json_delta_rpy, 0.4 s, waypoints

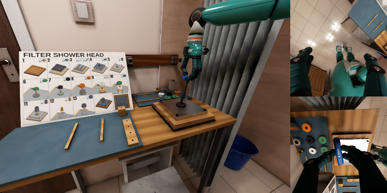R 313 -595 152, 1 1 -100, -85 52 -1, 10, tips 0 -14 145, 12 13 146, -12 15 146. L 342 184 389, 0 -7 -100, 4 -100 7, 126, tips 0 75 145, 12 -74 147, -12 -74 147. Base. Head -52 22. Camera 165 -73 252, 58 -73 -37, -78 -62 0

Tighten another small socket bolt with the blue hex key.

{"right": {"position": {"x": -0.6, "y": 0.9, "z": -1.1}, "rotation": {"roll": 0.0, "pitch": 0.0, "yaw": -11.5}, "grip": 0.00, "thumb": {"thumb_x": 0.0, "thumb_y": 19.2, "thumb_z": -8.9}, "index": {"index_x": 0.0, "index_y": -13.0, "index_z": -5.0}, "middle": {"middle_x": 0.0, "middle_y": -18.1, "middle_z": -7.3}}, "left": {"position": {"x": 0.1, "y": -0.2, "z": 0.1}}, "base": {"forward": 0.1, "left": 0.0, "turn_left": 0.0}}
